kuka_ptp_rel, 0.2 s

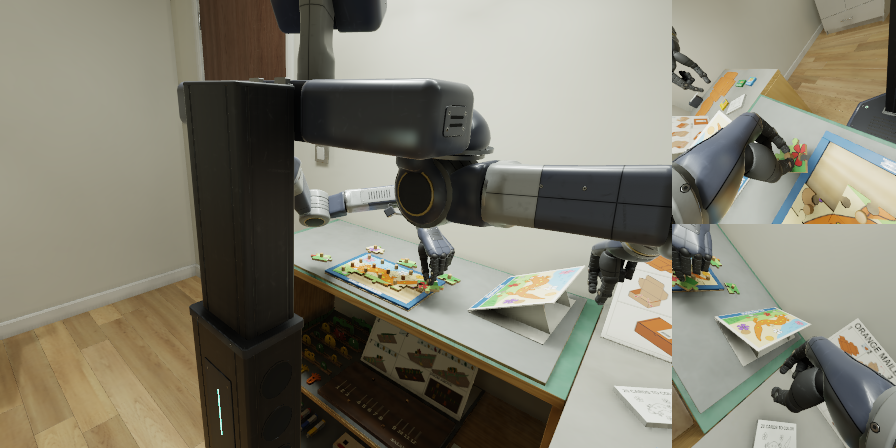R joints 101 98 -99 103 118 -45 -35, 403 -410 190, 3 2 -100, 91 42 4, 12, tips 15 28 125, 15 66 126, 6 44 74, -10 40 66, -21 39 60. L joints 13 54 -66 76 84 -84 -66, 413 -59 82, -1 -3 -100, 48 88 -3, 0, tips 15 -36 124, 16 -58 126, 7 -44 65, -10 -41 58, -21 -41 53. Torso joints 635. Base. Camera -398 -443 518, 71 63 -32, 68 -74 4

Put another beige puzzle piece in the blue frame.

R: PTP_REL {A1 -0.03, A2 -0.11, A3 -0.01, A4 -0.18, A5 0.04, A6 -0.08, A7 -0.15}
R: GRIP(11.8)
L: PTP_REL {A1 9.16, A2 -5.73, A3 -1.76, A4 10.98, A5 -8.53, A6 3.68, A7 13.91}
L: SET_thumb({thumb_x 0.9, thumb_y -3.6, thumb_z -1.8})
L: SET_index({index_x 1.1, index_y 3.2, index_z -1.7})
L: SET_middle({middle_x 0.1, middle_y -1.1, middle_z -0.7})
L: SET_ring({ring_x -1.0, ring_y -0.7, ring_z -0.5})
